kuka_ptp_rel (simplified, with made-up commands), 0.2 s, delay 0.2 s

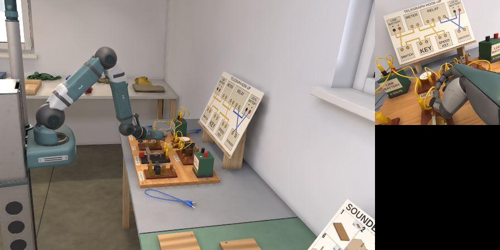R joints -11 39 130 -54 69, 600 143 83, 51 67 -53, 80 -61 0, 0, tips 18 36 106, 21 53 107, 6 44 73. Torso joints 649. Base. Camera 38 -1443 755, 39 86 -33, 92 -39 7

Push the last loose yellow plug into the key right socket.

SET_index({index_x 0.6, index_y -1.4, index_z -1.0})
SET_middle({middle_x 0.0, middle_y 0.0, middle_z -2.0})
